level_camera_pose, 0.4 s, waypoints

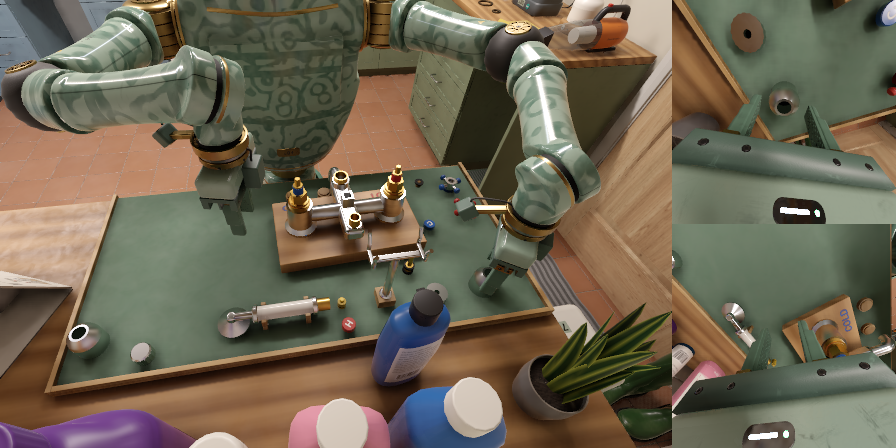R -135 403 355, 1 100 0, 8 0 100, 39. L 280 485 314, 0 100 0, 44 0 90, 62. Base. Camera 1440, 2 76 65, 100 -3 0
R466601339501600500508500600039 L570621329500600500544500590062 B500500500

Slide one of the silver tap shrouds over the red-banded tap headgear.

R466601339501600499507501600039 L570629329501600500544500590062
